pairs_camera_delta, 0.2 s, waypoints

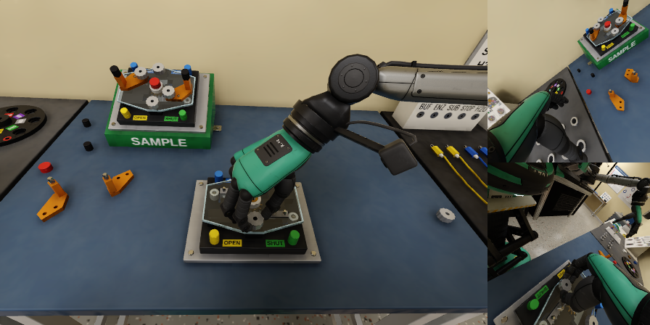R 19 83 365, -8 73 67, -91 22 -34, 19, tips 14 30 124, 24 65 125, 6 64 125, -10 42 56, -22 41 51. L -454 2 293, -5 73 68, 10 69 -72, 96, tips 15 12 123, 21 -106 124, 4 -106 125, -13 -107 122, -28 -104 102. Base. Head -16 32. Camera 380, 5 -73 -68

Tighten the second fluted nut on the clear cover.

R: position x=-1 y=+0 z=-1 rotation rx=-1.3 ry=+17.1 rz=+16.7 grip=-15 thumb thumb_x=+2 thumb_y=+12 thumb_z=-3 index index_x=-1 index_y=-7 index_z=-2 middle middle_x=+0 middle_y=-5 middle_z=-2 ring ring_x=-1 ring_y=+1 ring_z=-1 little little_x=+0 little_y=+0 little_z=+0 | L: position x=+0 y=+0 z=+0 rotation rx=+0.0 ry=+0.0 rz=+0.0 thumb thumb_x=+0 thumb_y=+0 thumb_z=+0 middle middle_x=+0 middle_y=+0 middle_z=+0 | base forward=+0 left=+0 turn_left=+0.0 | head pan=-0.2 tilt=-0.1
